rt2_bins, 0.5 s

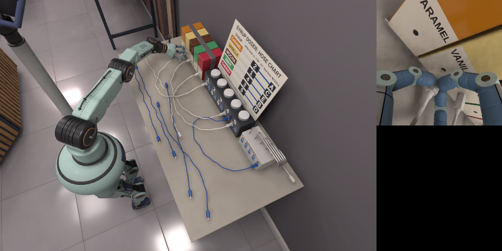R 684 504 53, 85 -6 -52, 19 -89 41, 8, tips 0 -15 132, 6 3 129, -13 10 133. Base. Camera 246 -564 1086, 20 45 -87, 91 -41 -1

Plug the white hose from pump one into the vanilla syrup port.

0 132 128 129 128 118 129 255 128 128 128 129 128 129 128 128 128 128 128 128
